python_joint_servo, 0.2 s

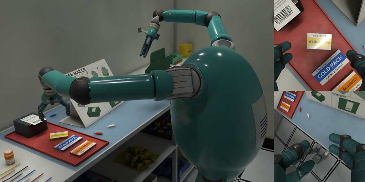R joints 112 86 -88 96 -45 71 -93, 479 -236 332, 13 54 -83, 55 -74 -39, 34, tips 0 -26 145, 12 25 146, -12 25 147. L joints 81 62 -66 67 -82 70 -112, 629 305 139, 26 -24 -94, -68 -74 0, 100, tips 0 59 146, 12 -58 146, -12 -58 146. Torso joints 479. Base. Camera -422 1132 709, 54 -77 -34, -83 -56 -4
right.servo_j([1.953, 1.507, -1.538, 1.669, -0.788, 1.239, -1.616])
right.gripper.move(0.034)
right.move_thumb(0.000, -0.026, 0.145)
right.move_index(0.012, 0.025, 0.146)
right.move_middle(-0.012, 0.025, 0.147)
left.servo_j([1.417, 1.082, -1.156, 1.161, -1.432, 1.214, -1.959])
left.gripper.move(0.100)
left.move_thumb(0.000, 0.059, 0.146)
left.move_index(0.012, -0.058, 0.146)
left.move_middle(-0.012, -0.058, 0.146)
torso.move(0.479)
base.move(0.000, 0.000, 0.000)

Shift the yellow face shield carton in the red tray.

right.servo_j([1.951, 1.505, -1.539, 1.664, -0.787, 1.240, -1.619])
right.move_thumb(0.000, -0.027, 0.145)
right.move_middle(-0.012, 0.025, 0.146)
left.servo_j([1.413, 0.992, -1.190, 1.056, -1.460, 1.223, -1.987])
left.gripper.move(0.101)
left.move_thumb(0.000, 0.060, 0.145)
left.move_index(0.012, -0.059, 0.147)
